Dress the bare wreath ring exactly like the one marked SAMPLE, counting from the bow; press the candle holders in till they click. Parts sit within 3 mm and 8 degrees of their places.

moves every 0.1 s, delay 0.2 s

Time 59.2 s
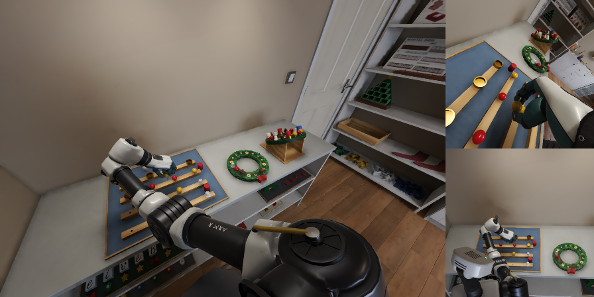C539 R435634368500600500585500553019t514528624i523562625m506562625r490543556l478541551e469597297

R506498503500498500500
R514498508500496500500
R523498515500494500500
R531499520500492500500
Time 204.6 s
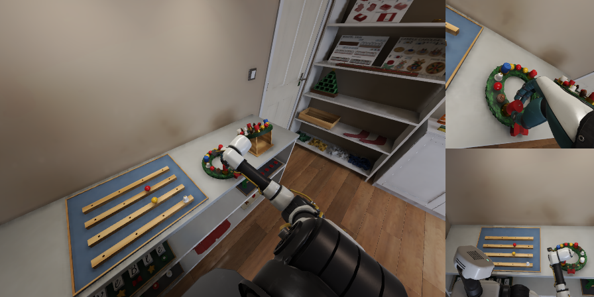C539 R505641393499600500464500593022t515527624i524564625m506563625r490542556l478542551e564615311

hold
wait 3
R499499499
R499502499
R499504500
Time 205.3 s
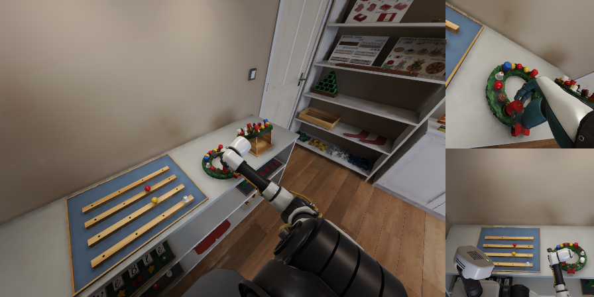C539 R504642393500600500464500593022t515527624i524564625m506563625r490542556l478542551e563615310

R499504499
R500502499
R500501499
R500501499
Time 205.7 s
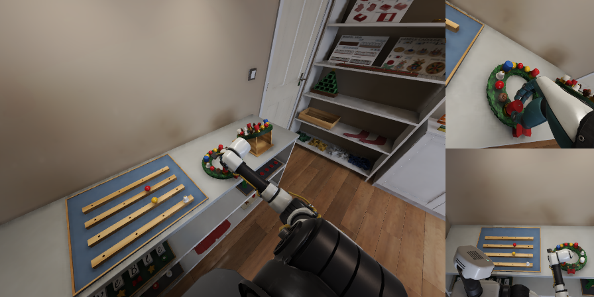C539 R504644393500600500464500593022t515527624i524564625m506563625r490542556l478542551e562616310

R499501499
R499502499
R499503499
R500504499
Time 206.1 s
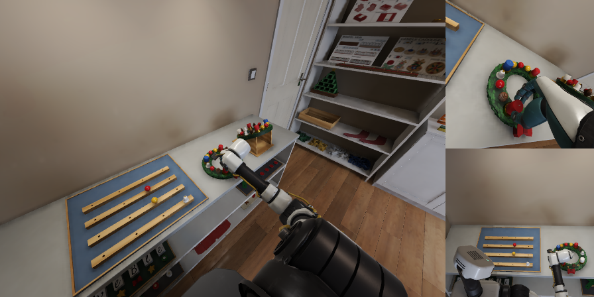C539 R504645393500600500464500593022t515527624i524564625m506563625r490542556l478542551e562617309

R500505499
R500504499
hold
hold
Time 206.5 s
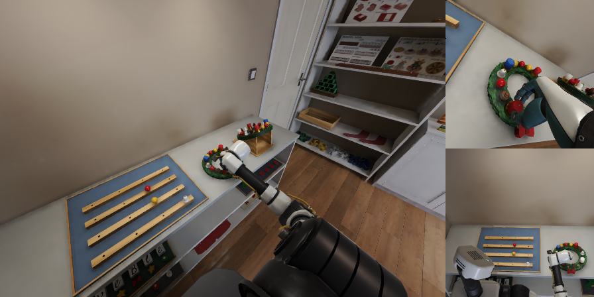C539 R504647393500600500464500593022t515527624i524564625m506563625r490542556l478542551e562618308

hold
Rt501508498i499495499m500497499
R499499499t499500500i500499500m500499500
R499498499t500498500i500502500m500502500
R499497499t500496500i500504500m500504500
R500492499t500491500i500512500m500512500r500499502l500499501
R499485498t500484500i500519500m500519500r500497503l500498504
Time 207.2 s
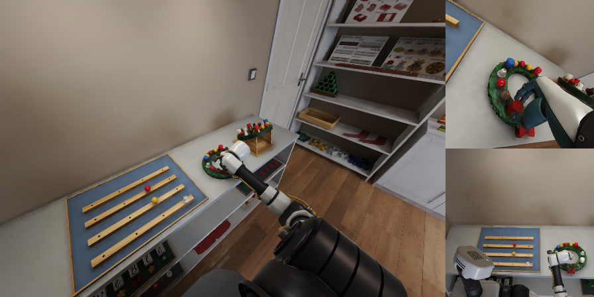C539 R504647393500600500464500593025t515525624i524565626m506564625r490542556l478542551e561618308

R495478494500498500500t500488500i500514500m500515500r500499506l500499503
R488475488500495500500r500499504l501499506
R477481478500489500500m501501500r500500503
R467489469500484499500t501500500r500500502l501499504
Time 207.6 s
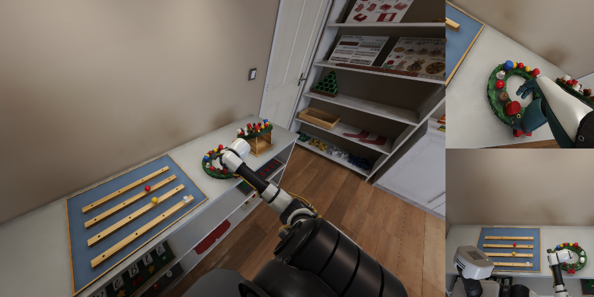C539 R504643392500600500463500593056t514511624i524582626m506582625r490540560l478540554e562616310

R462496464500482500500r500500502
R460498462500481500500r500500502
R460499461500480500500r500500502
R460498462500480500500r500500502
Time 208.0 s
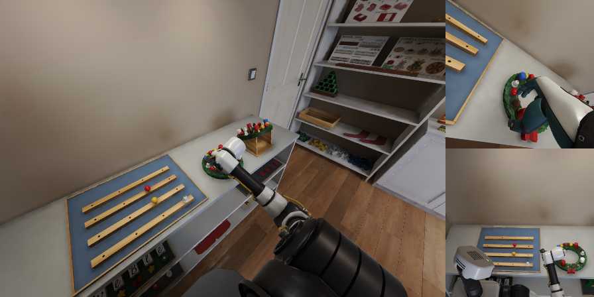C539 R493638382500600500447500585058t515510624i524583626m507583625r490540564l479539559e557621307

R460498462499481500500
R460499462499481500500
R461499463500481500500
R464500465500482500500
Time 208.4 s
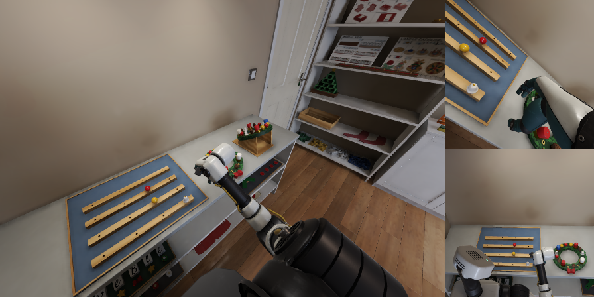C539 R477638367500600500426500567058t515510624i524583626m507583625r490540566l479539559e541630300

R469504469500485500500
R476507476500488500500
R485510484499492500500
R492510491
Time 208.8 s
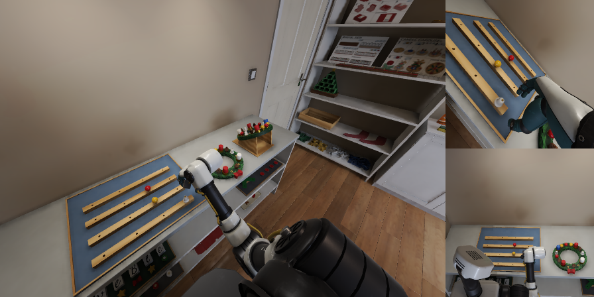C539 R463639353500600501412500547058t515510624i524583626m507583625r490540566l479539559e523634289

R497508496500499500500
hold
R500500499
hold
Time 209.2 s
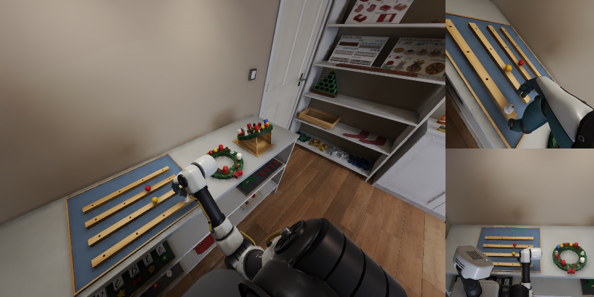C539 R459643349500600500409500541058t515510624i524583626m507583625r490540566l479539559e518635284

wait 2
R499506499t500512500i500489500m500488500
R499514499
R500517499t500511500i500488500m500488500
R500514499t500510500i500486500m500488500
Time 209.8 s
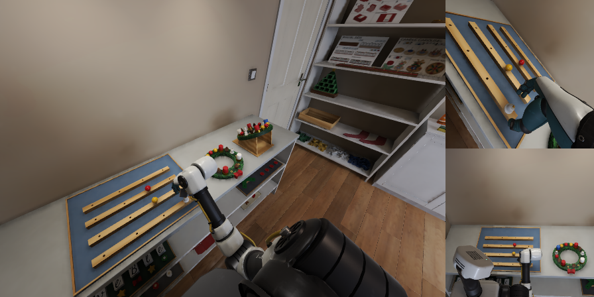C539 R459644349500600500409500541053t515512624i524581626m507580625r490540566l479539559e519635284

R500509499t500510500i500487500m500488500
Rt500510500i500490500m500488500
R499500499t500510500i500493500m500494500
Rt500502499i500497499m500499499
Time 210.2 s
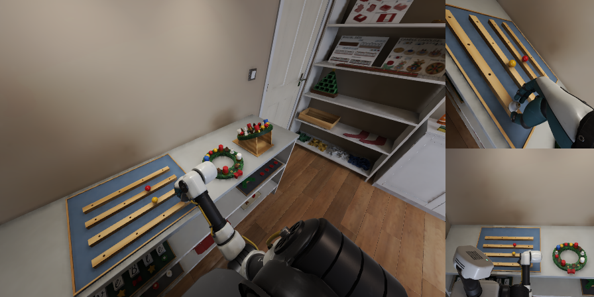C539 R459650349500600500409500541021t515527625i524563626m507563626r490540566l479539559e520636282

Rt500508497i499494497m499496497r500501498l500500498
Rt501514494i498492496m499493495r500500497
R500499499t501511497i499494498m499496498r500500497l501500497
R500494499t502510497r500500497
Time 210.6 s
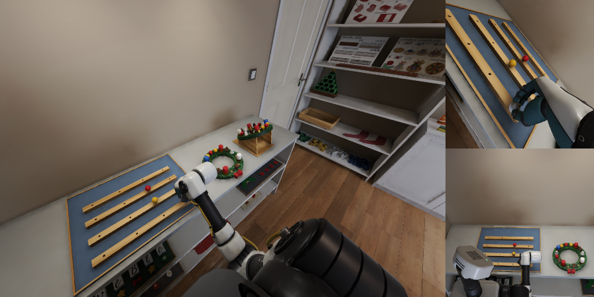C539 R459651349500600500409500541013t515530625i524558626m507559625r490540566l479539559e520636281

R500487499r500500497l501501497
R501476499t502509497r500500497
R502467501500501500500t502510497i498492497m500494498r500500497l500500498
R510464508500504500500r500500497l500500498
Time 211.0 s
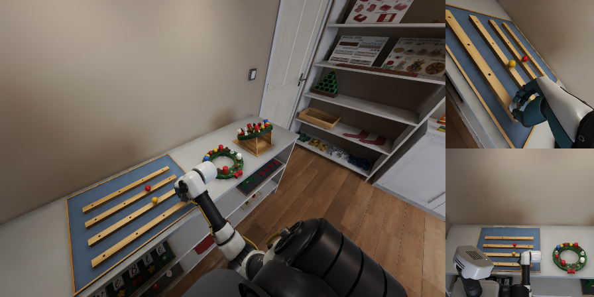C539 R459649349500600500409500541012t515532624i524559626m506559625r490540562l479539556e520636282

R523468519500509500500
R536477529499513500500
R543487535499515500500t501511497i498493498m500496498r499501498l500501499
R545495536500516500500
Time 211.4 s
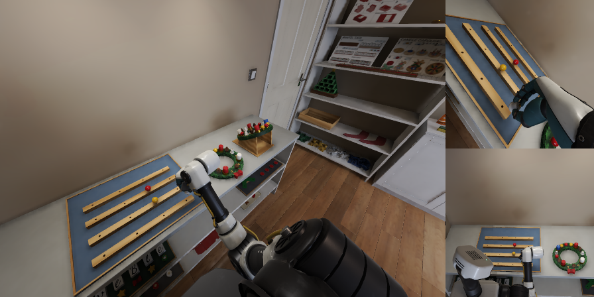C539 R464637353500600500411500546012t515531624i524558625m506558625r491540558l479540553e523634291

R545499536500516500500
R544499536500516500500r500502499l500501499
R544498537501517500500
R544498537501517500500
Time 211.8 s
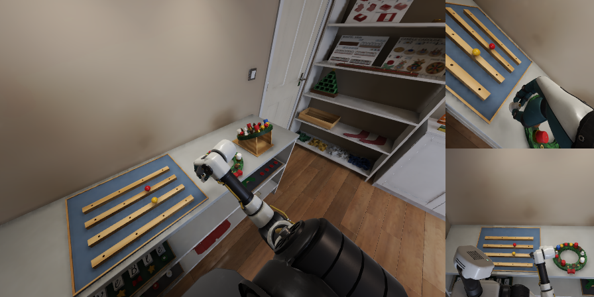C539 R480634367500600500423500564012t515531624i523558626m506558625r490541557l478541552e549625304

R544498536501516500500
R544500536500516500500
R542502535500516500500
R535508530500513500500
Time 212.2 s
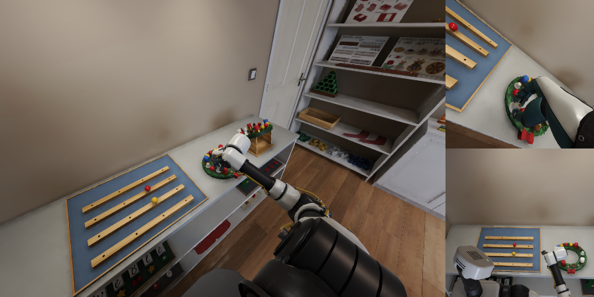C539 R498634383500600500440500580012t515531624i523558626m506558625r490542556l478542551e570609312

R523517520501509500500
R512522509501505499500t502512497i499491497m500495498
R504520502i499492497
R500513500t501511497
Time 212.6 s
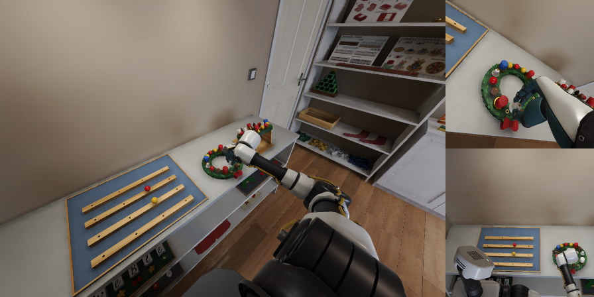C539 R512638395499600499455500589012t515531624i523558626m506558625r490542556l478542551e578600314

R499507499
hold
hold
hold
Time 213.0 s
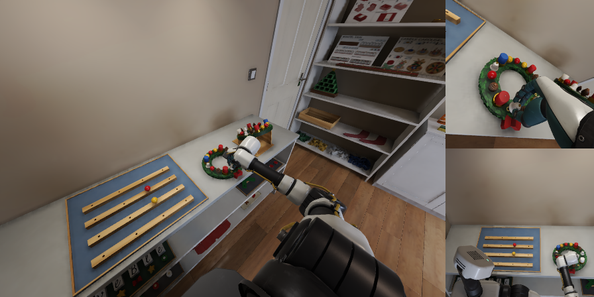C539 R513644396500600500456500590012t515531624i524558625m506558625r490542556l478542551e575605312

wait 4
R499499500
R499501500500500499500
R498503501500500497500
R498503500
R498503499t503511497
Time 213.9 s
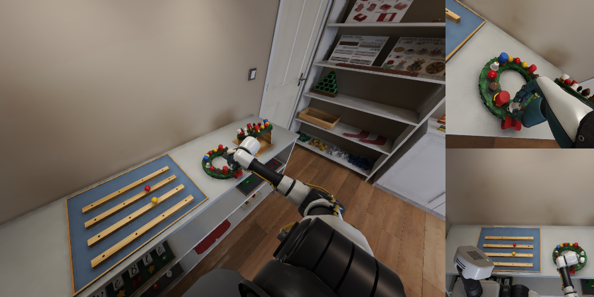C539 R513645396501600500456500590012t515531624i524558625m506558625r490542556l478542551e574606312

R499502499
R500502499
R500501499
R500501499
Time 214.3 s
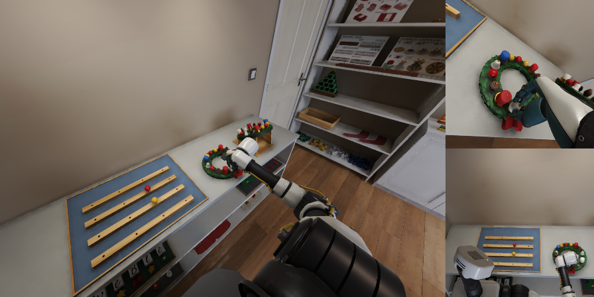C539 R513647396503600500456501590012t515531624i524558625m506558625r490542556l478542551e572609311

R499502499m500496499
R499504499
R499505499
R499505499
